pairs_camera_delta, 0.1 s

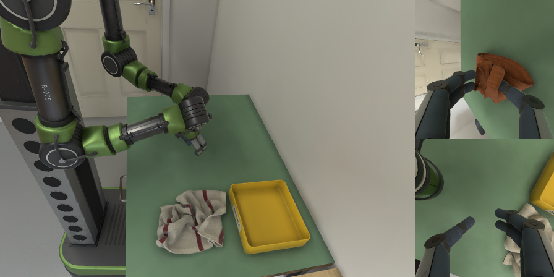R -50 27 939, 17 59 79, 70 49 -52, 35, tips 0 -27 146, 12 26 146, -12 26 146. L -96 -83 1144, -27 -9 96, 7 99 11, 32, tips 0 26 145, 12 -24 147, -12 -24 146. Base. Camera 1664, 12 -70 -70

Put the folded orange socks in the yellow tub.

R: position x=+0 y=+0 z=+0 grip=+1 thumb thumb_x=+0 thumb_y=+0 thumb_z=+0 index index_x=+0 index_y=+0 index_z=+0 middle middle_x=+0 middle_y=+0 middle_z=+0 | L: position x=+2 y=+0 z=-9 grip=+4 thumb thumb_x=+0 thumb_y=+1 thumb_z=+0 index index_x=+0 index_y=-3 index_z=+0 middle middle_x=+0 middle_y=-2 middle_z=+0 | base forward=+0 left=+0 turn_left=+0.0
